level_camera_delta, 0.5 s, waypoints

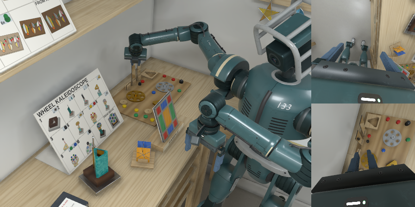R -47 943 1621, 0 86 52, 100 0 -1, 23. L 199 805 809, 0 100 0, -69 0 72, 110. Base. Camera 1145, 4 60 80, 100 -6 0

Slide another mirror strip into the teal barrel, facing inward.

R487520584503554500500 L500500500 B500500500
